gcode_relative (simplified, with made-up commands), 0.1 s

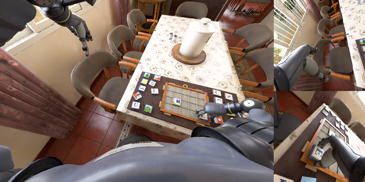R 222 -485 52, -3 -5 -100, 48 87 -6, 51, tips 16 12 124, 24 78 126, 7 78 125, -10 43 56, -22 42 51. L 539 130 420, 0 0 -100, -100 0 0, 96, tips 15 12 123, 21 -106 124, 4 -106 125, -13 -107 122, -28 -104 102. Base. Camera 118 -13 653, 53 -10 -84, -18 -98 0

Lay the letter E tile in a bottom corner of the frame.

T1 G91 G1 X0.1 Y0.4 Z-2.7 A0.0 B0.0 C0.0 S36.1
